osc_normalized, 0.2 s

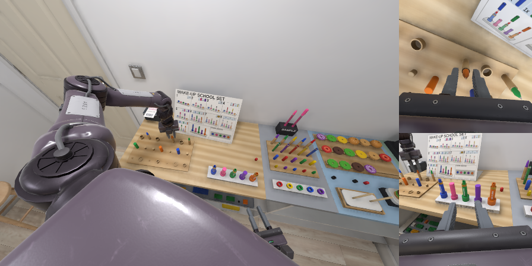R 302 -103 143, 71 67 -22, 69 -73 0, 33. L 432 466 79, -1 -1 -100, 68 -73 1, 25. Base. Head 34 53. Camera 116 42 771, 50 33 -80, 55 -83 0

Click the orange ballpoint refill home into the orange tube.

[0.000, 0.000, 0.000, 0.000, 0.000, 0.000, 0.39, 0.000, 0.000, 0.000, 0.000, 0.000, 0.000, 0.99, 0.000, 0.000, 0.000, 0.000, 0.000]
